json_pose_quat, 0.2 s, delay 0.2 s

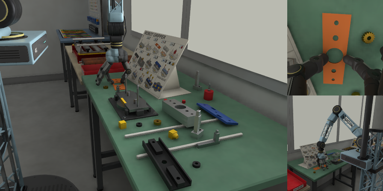R 504 240 24, 0 0 -100, -100 -3 0, 33, tips 0 -27 176, 30 106 171, 0 29 178, -30 105 170. Base. Camera 371 -1009 423, 20 91 -36, 98 -21 1
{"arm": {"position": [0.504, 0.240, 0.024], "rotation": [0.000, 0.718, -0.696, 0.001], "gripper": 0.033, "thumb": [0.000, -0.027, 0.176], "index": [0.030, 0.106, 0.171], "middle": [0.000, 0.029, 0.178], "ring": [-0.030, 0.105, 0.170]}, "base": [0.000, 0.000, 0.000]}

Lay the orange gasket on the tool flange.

{"arm": {"position": [0.505, 0.239, 0.037], "rotation": [0.000, 0.718, -0.696, 0.002], "gripper": 0.018, "thumb": [0.000, -0.016, 0.173], "index": [0.030, 0.099, 0.175], "middle": [0.000, 0.011, 0.173], "ring": [-0.030, 0.096, 0.176]}, "base": [0.000, 0.000, 0.001]}
